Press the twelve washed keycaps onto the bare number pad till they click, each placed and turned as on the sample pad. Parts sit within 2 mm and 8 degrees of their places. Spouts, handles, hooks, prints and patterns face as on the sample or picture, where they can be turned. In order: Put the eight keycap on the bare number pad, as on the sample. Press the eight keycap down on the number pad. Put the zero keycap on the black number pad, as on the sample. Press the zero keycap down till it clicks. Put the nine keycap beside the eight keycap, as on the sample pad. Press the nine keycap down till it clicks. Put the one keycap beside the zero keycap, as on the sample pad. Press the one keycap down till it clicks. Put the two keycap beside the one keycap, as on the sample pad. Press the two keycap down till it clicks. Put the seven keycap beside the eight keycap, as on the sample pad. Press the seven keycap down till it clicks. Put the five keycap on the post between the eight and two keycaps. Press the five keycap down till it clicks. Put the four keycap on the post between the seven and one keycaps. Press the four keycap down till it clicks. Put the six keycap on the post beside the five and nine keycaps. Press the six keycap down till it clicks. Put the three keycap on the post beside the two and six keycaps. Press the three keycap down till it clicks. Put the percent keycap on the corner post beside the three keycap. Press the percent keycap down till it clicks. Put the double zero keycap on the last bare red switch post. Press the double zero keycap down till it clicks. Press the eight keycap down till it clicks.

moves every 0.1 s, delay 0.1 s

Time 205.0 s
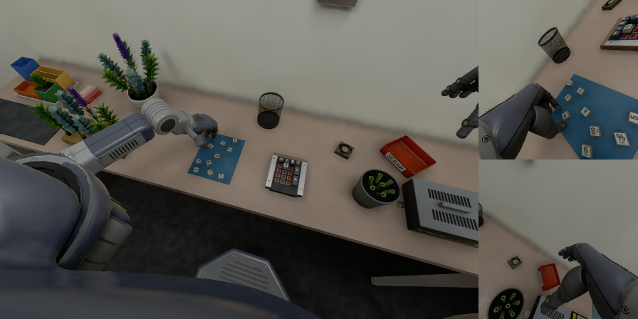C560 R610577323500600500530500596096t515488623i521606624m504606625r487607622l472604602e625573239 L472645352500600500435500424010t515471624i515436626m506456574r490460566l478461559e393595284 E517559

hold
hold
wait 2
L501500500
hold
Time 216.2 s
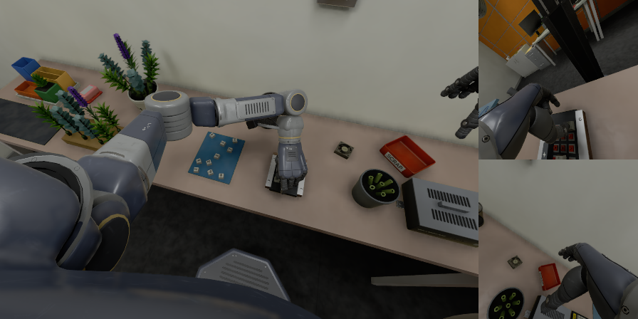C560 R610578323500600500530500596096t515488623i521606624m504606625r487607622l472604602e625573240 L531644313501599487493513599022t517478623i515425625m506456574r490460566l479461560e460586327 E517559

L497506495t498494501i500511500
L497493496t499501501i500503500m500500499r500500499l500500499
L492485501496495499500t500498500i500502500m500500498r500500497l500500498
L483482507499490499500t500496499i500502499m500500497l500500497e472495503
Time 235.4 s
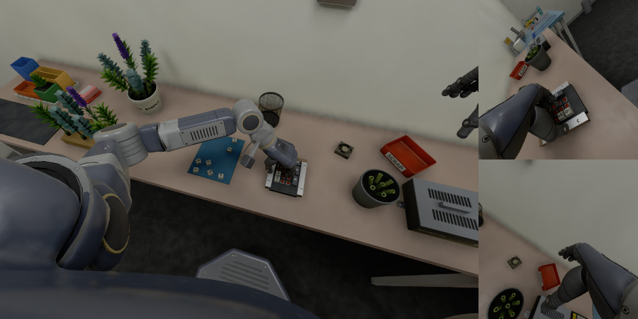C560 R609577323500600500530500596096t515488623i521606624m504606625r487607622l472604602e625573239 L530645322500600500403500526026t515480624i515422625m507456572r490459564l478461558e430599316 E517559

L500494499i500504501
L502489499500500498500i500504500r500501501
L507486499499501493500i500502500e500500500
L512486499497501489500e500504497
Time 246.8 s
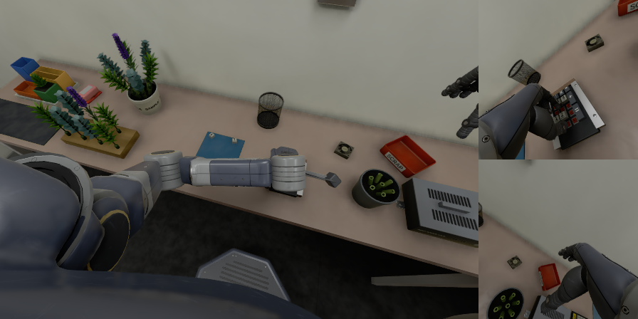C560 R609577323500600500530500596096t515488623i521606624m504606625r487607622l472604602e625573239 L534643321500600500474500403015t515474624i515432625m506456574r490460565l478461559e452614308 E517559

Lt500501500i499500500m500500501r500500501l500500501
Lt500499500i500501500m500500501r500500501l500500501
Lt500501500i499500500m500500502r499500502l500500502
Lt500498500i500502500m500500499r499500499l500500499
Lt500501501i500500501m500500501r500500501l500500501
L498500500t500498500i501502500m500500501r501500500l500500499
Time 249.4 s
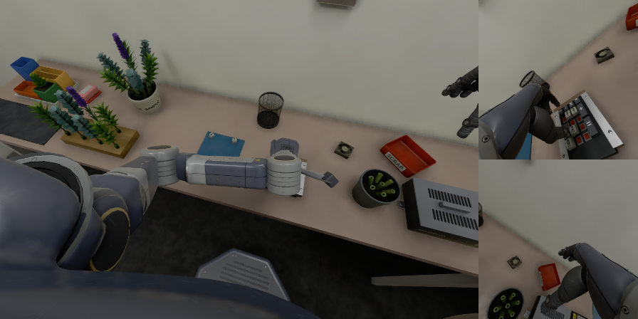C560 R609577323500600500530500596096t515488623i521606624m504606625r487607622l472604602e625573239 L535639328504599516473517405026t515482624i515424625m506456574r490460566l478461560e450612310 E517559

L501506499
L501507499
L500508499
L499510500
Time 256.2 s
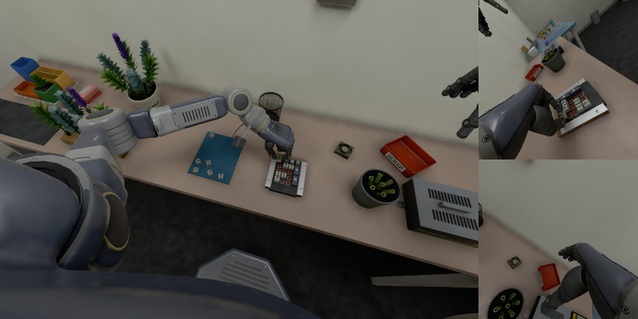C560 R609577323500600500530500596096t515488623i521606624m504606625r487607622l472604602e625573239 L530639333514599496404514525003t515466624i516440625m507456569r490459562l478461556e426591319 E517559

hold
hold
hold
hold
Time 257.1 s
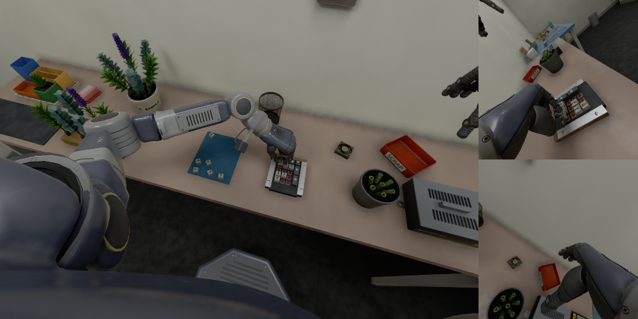C560 R609577323500600500530500596096t515488623i521606624m504606625r487607622l472604602e625573239 L532642331515599496405515526003t515466624i516440625m507456569r490459562l478461556e427594318 E517559

L499505499
hold
L499501499
hold
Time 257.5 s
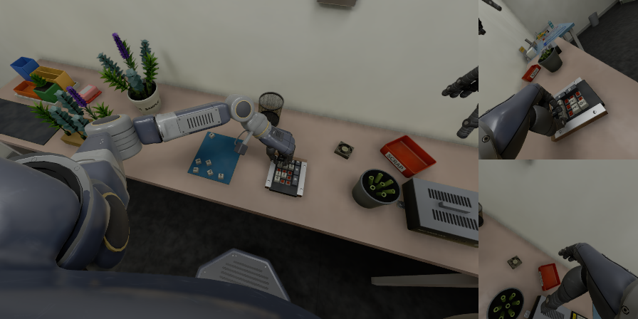C560 R609577323500600500530500596096t515488623i521606624m504606625r487607622l472604602e625573239 L532644331515599496405516526003t515466624i516441625m507456569r490459562l478461556e427595318 E517559

hold
Lt501498500i500501500
Lt500499500i500501500
Lt500501500i500498500
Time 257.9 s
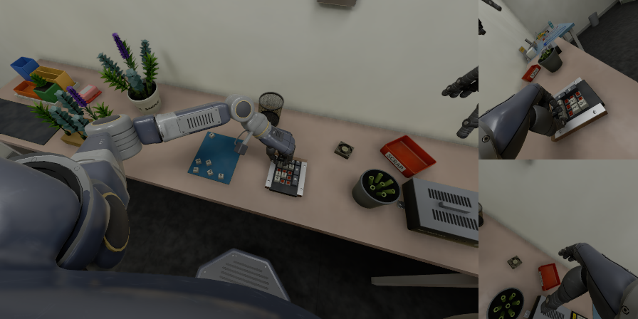C560 R609577323500600500530500596096t515488623i521606624m504606625r487607622l472604602e625573239 L532644331515599496405516526002t515466624i516441625m507456569r490459562l478461556e428595318 E517559

Lt500504500i500496500
Lt500505500i500495500
Lt500509500i499490500m500500501r500500501l500500501
Lt500513500i499483500m500500502r500500502l500500502
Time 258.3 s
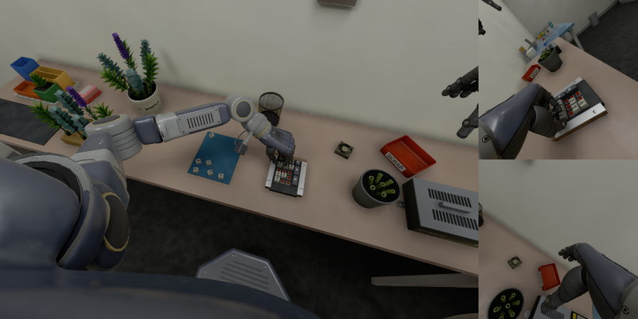C560 R609577323500600500530500596096t515488623i521606624m504606625r487607622l472604602e625573239 L532644331515599496405516526007t515469625i516439625m507456569r490459562l478461556e428595318 E517559

Li499483500
Li499486500m499500503r500500502
Li499491500m499500503r500500502l501500501
hold
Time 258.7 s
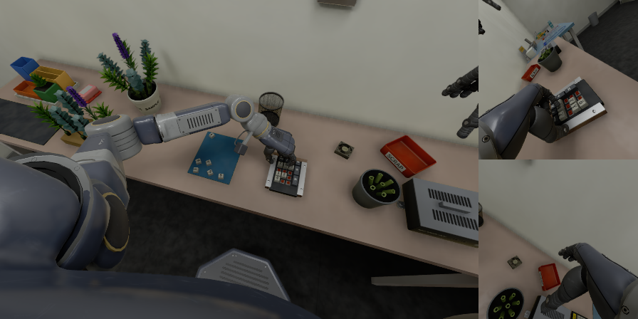C560 R610577323500600500530500596096t515488623i521606624m504606625r487607622l472604602e625573239 L532644331515599496405515526026t515481625i515424625m506457572r490459564l478461558e428595318 E517559

Lr500501501
L501496499i499494500l500500501
L503492499
L507488499i500504501
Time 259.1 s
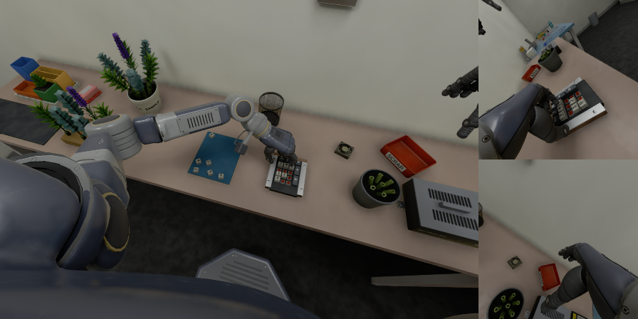C560 R609577323500600500530500596096t515488623i521606624m504606625r487607622l472604602e625573239 L532643331515599496405515526030t515482625i514418625m506456574r490460566l479461559e428595318 E517559

L513486498500500499500i500507501
L515489498i501507500
L512495498500500499500e511495506
L507499499
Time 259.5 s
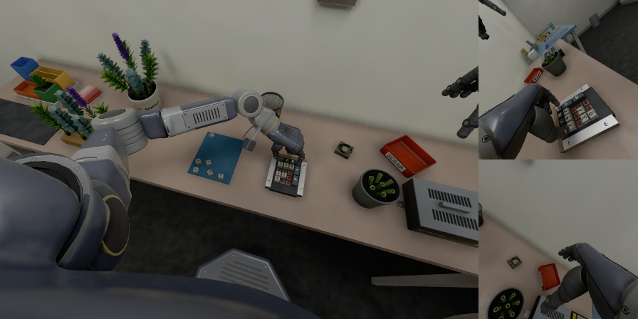C560 R609577323500600500530500596096t515488623i521606624m504606625r487607622l472604602e625573239 L538639331515599496405516526027t515482625i515424625m506457574r490460566l479461560e431593320 E517559

hold
hold
hold
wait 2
L500503498
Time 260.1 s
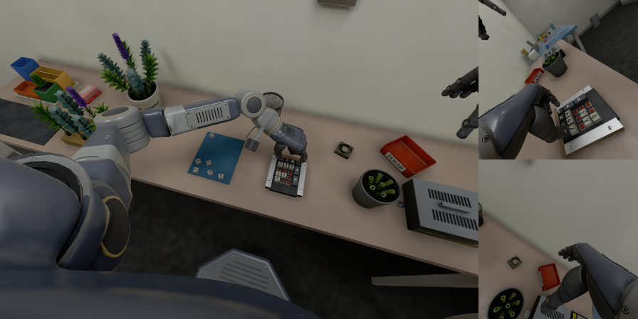C560 R609577323500600500530500596096t515488623i521606624m504606625r487607622l472604602e625573239 L539639331516599496405517526027t515482625i515425625m506457574r490460566l479461560e433592321 E517559

L500506497
L500507498
L499508499
L499510499
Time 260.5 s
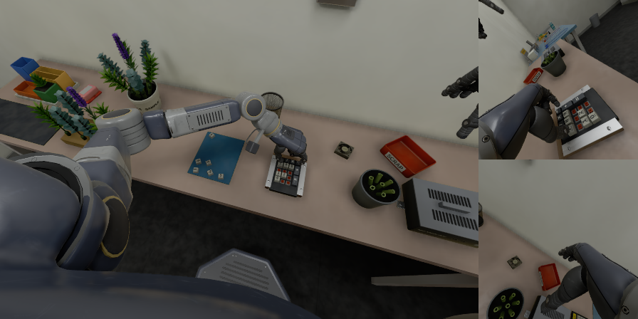C560 R609577323500600500530500596096t515488623i521606624m504606625r487607622l472604602e625573239 L539641330516599496405517526027t515482625i515425625m506457574r490460566l479461560e433593321 E517559

L499512499
L499516499
L499519499
L499519499t500507501
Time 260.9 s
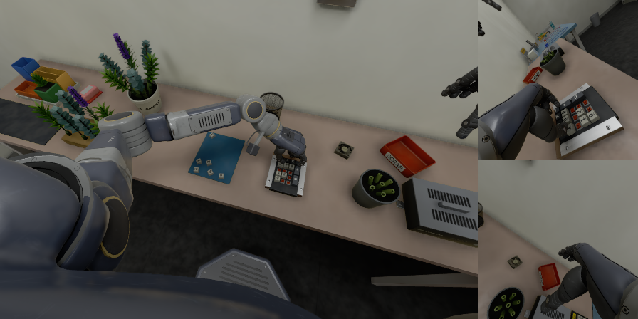C560 R610577323500600500530500595096t515488623i521606624m504606625r487607622l472604602e625573240 L540643331516599496405517526021t515476623i515425625m506457574r490460566l479461560e434595321 E517559

L499520498t500509502
L500520498t500511503
Lt499513503
Lt499514504
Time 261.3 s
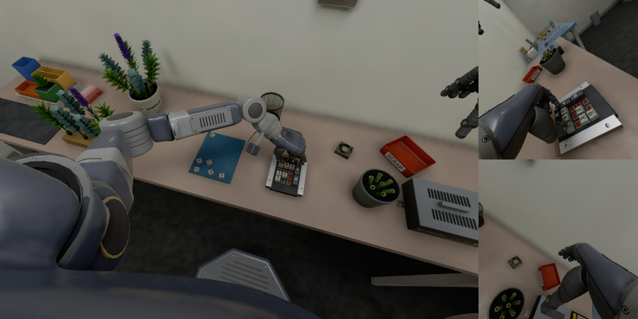C560 R610577323500600500530500596096t515488623i521606624m504606625r487607622l472604602e626573241 L540644332515599496405516526019t516474622i515425625m506457574r490460566l479461560e435595321 E517559

Lt498516504
L499517497t498508503i499503500
L499506497t499497502i500511500e497503498
L497493498t499502501i500503500l500500499e495497501
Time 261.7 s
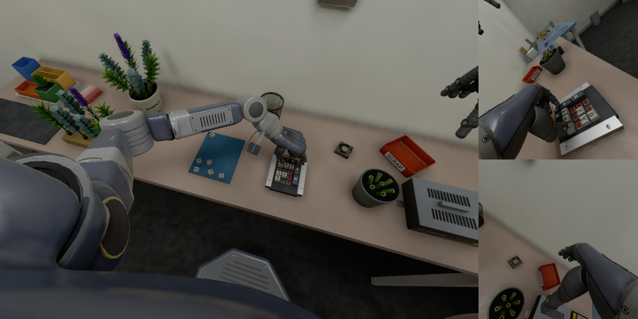C560 R610577323500600500530500596096t515488623i521606624m504606625r487607622l472604602e625573241 L540643332515599496405515526020t516476623i515425625m506457574r490460566l479461560e435594322 E517559

L491485497499499499500t500500501i500503500m500500498r500499498l500500498e488495499
L480481496500498499500t500498500i500503500m500500497r500500497l500500497e479493496
L463484492501496501500r500500497
L450489491501494503500t500498500i500502500m500500502r500500502l500500502
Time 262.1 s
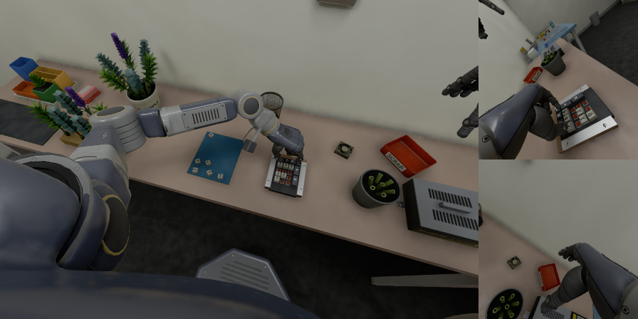C560 R609577323500600500530500596096t515488623i521606624m504606625r487607622l472604602e624573239 L535638329514599496404515525016t515475624i515431625m506456572r490460564l478461558e429591320 E517559

L445495491501494505500t500498500i500502500e454493478
L444500492501494505500t500497499i500503499m500500501r500500501l501500501e456492474
L445504493500493505500t500499500i500501500m500500501r500500501l501500501e458494469
L445507492500493505500t500498499i500503499m500500499r500500499l500500499e461495465
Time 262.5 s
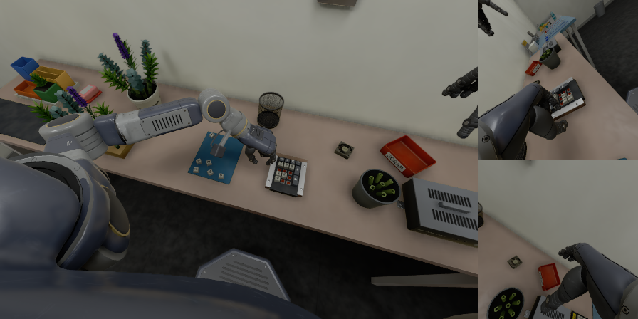C560 R610577323500600500530500595096t515488623i521606624m504606625r487607622l472604602e625573239 L513636326509600499402509516012t515472624i516434625m506457573r490460566l478461559e409589311 E517559

L446511491500494505500t500499500m500500498r500500498l500500498e465496462
L450515492500495505500t500500501i500501500m500500501r500500501l500500501e471497462
L465517494500496504500t500499500i500501500m500500501r500500501l500500501e482499473
L481516497m500499500r500500499l500500499
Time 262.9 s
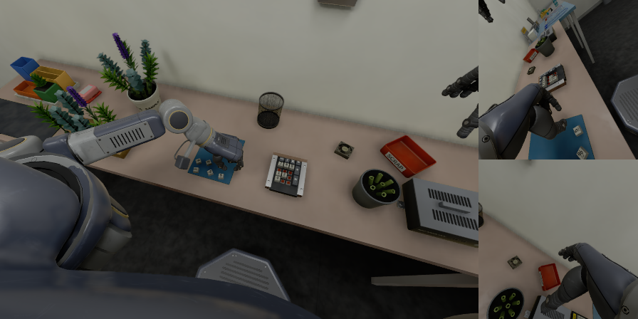C560 R610577323500600500530500596096t515488623i521606624m504606625r487607622l472604602e625573240 L489641323502600500400502507009t515470624i516436625m506457572r490460564l479461558e393587293 E517559

L492510499i499500500m500499501r499500500l501500500
L498503500500500501500t500498500i500501500m500500499r500500499l500500499
Lm500500498r500499499l500500499
Lr500499498l500499498
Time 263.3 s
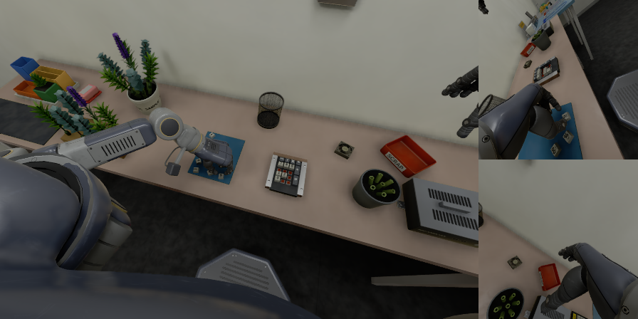C560 R610577323500600500530500596096t515488623i521606624m504606625r487607622l472604602e625573240 L484645322501600500400501505008t515469624i515436625m506456573r490460565l479461559e391588289 E517559

Lm500500502r500500501l500500501
Lt499503501i499499501m500500502
Lm500500502
Lm500500501r500500501
Lt500501500r500500501
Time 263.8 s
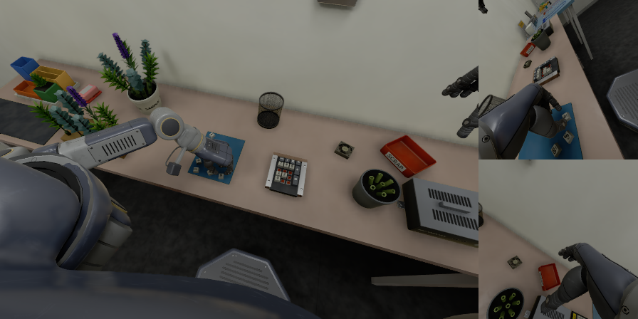C560 R610577323500600500530500596096t515488623i521606624m504606625r487607622l472604602e625573240 L484645323500600500400500505008t515469624i515436625m506457573r490460565l478461559e391587289 E517559

L499502498m500500501
L499504498
L499507498
L499508499
L500507499
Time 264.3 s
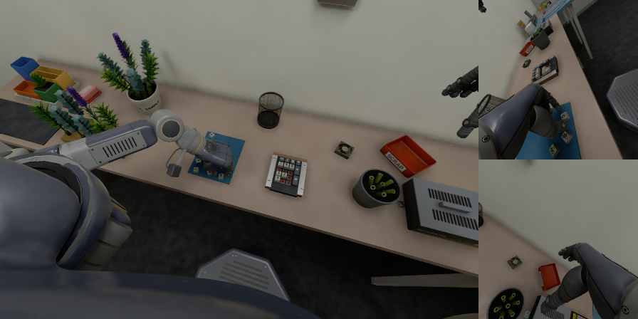C560 R610577323500600500530500596096t515488623i521606624m504606625r487607622l472604602e625573240 L484646322500600500400500505010t515471625i515436626m506457574r490460566l478461559e391588289 E517559

L500505499
hold
hold
hold
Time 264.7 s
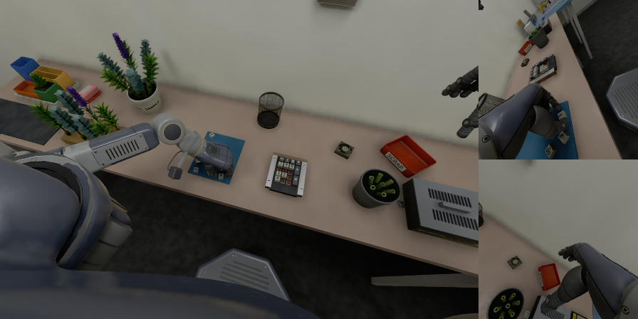C560 R610577323500600500530500596096t515488623i521606624m504606625r487607622l472604602e625573240 L484649322500600500400500505010t515471625i515436626m506457574r490460566l478461559e392590288 E517559

Lt500494500i501507500
hold
Li501508500
Lt500498500i500504499
Lt501496499i501506498m500500499r500500499l501500499
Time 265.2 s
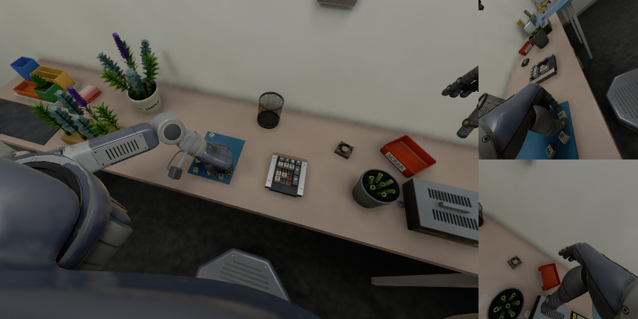C560 R610577323500600500530500596096t515488623i521606624m504606625r487607622l472604602e625573240 L484649322500600500400500505004t515467625i516440627m506457574r490460566l478461559e392589288 E517559

L499501499m500500497r500500497l501500498
L501495499t501493498i501507498
L505484499500501500500m500500497r500500497l500499498
L517475500500503500500
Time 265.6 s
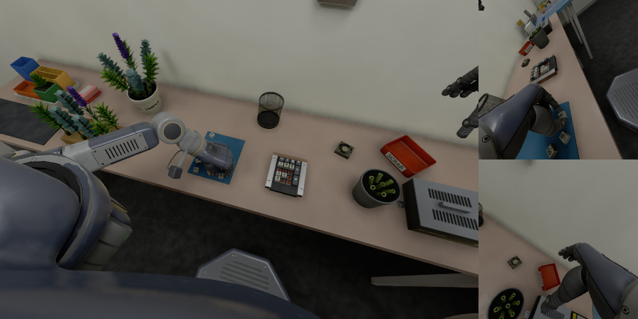C560 R610577323500600500530500596096t515488623i521606624m504606625r487607622l472604602e625573240 L485647322500600500400500505003t515467625i516441626m506457571r490460563l479461557e392589288 E517559

L534472502500505500500e519490538
L547476502500506500500e531492547
L552484502500506500500e540495547
L554491503500506500500e545498543
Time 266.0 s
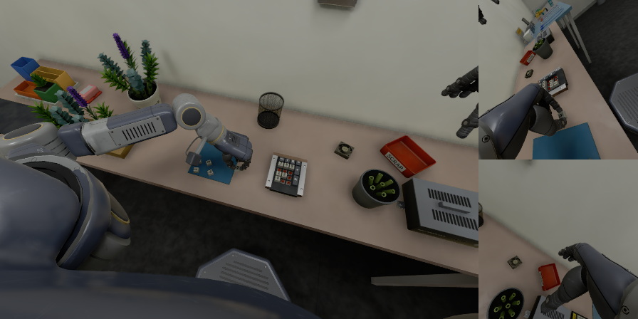C560 R610577323500600500530500595096t515488623i521606624m504606625r487607622l472604602e625573240 L501637323500600500401500513003t515467625i516441626m506456570r490460562l479460556e400586303 E517559

L555496503501507499500e550500538
L555501502501507499500e552501531
L554507501500507499500e554502525
L544512501500506499500
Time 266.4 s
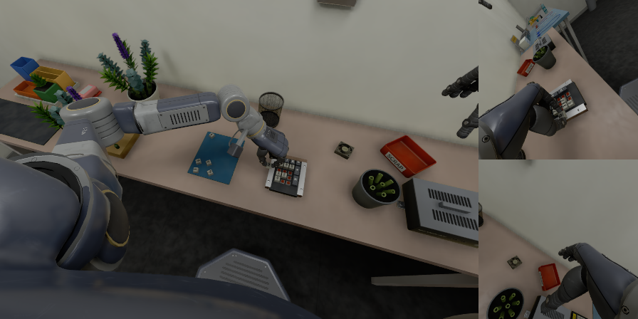C560 R609577323500600500530500596096t515488623i521606624m504606625r487607622l472604602e625573239 L525636325500600500403500523003t515467625i516441626m506456570r490460562l479460556e421585320 E517559

L528514501501504499500
L513512500
hold
hold
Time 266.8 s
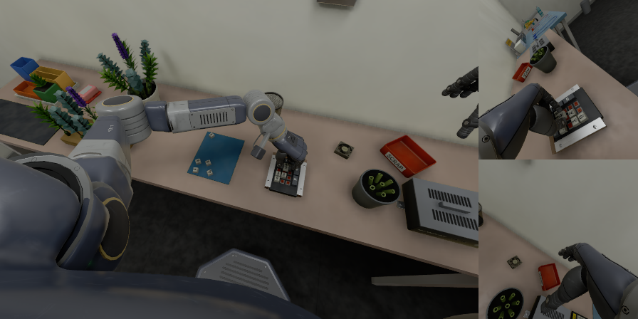C560 R609577323500600500530500596096t515488623i521606624m504606625r487607622l472604602e625573239 L536641325500600500404500528003t515467625i516441626m506456570r490460562l479460556e435587324 E517559

L498500499500500500500
hold
hold
hold
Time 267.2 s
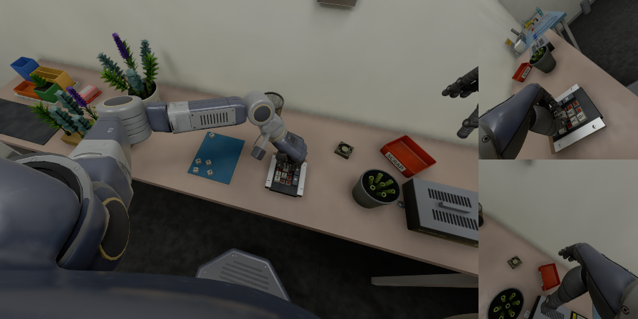C560 R609577323500600500530500596096t515488623i521606624m504606625r487607622l472604602e625573239 L536641325500600500404500528003t515467625i516441626m506456570r490460562l479460556e435587324 E517559

hold
hold
L499504500
L499508500
L499508499
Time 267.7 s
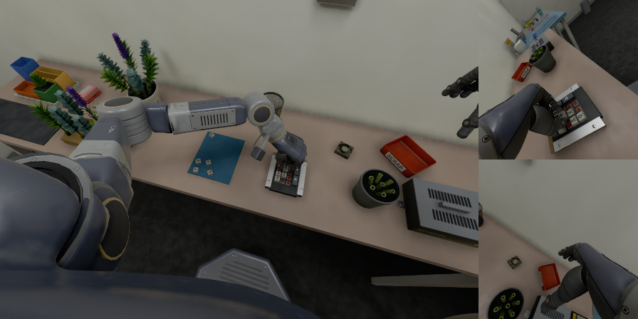C560 R609577323500600500530500596096t515488623i521606624m504606625r487607622l472604602e625573239 L536643325500600500404500528003t515467625i516441626m506456570r490460562l479460556e435588324 E517559

L499505499
hold
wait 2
Lt500497499i501503499
L499500500t500501500i500501500
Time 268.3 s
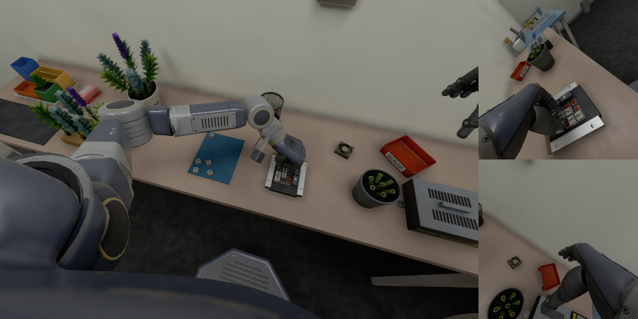C560 R609577323500600500530500596096t515488623i521606624m504606625r487607622l472604602e625573239 L536645325500600500404500528003t515467625i516441626m506456570r490460562l479460556e435589323 E517559

Lt500502500i500499500
Lt500503500i499497500
Lt500504500i499496500
Lt500506500i499492500m500500501r500500501l500500501
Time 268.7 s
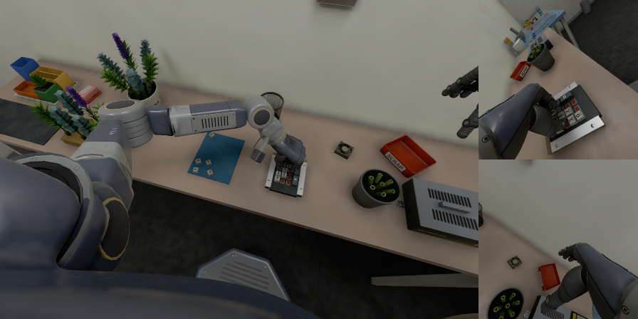C560 R609577323500600500530500596096t515488623i521606624m504606625r487607622l472604602e625573239 L536645325500600500404500528006t515469625i516440626m506456570r490460562l479460556e435589323 E517559

Li499492500m500500502r500500502l500500502
Li499492500m500500502l500501502
Lt500500499i500495499m500500502r500500502l500501502
Lt500498500i500498499m500500502r500500502
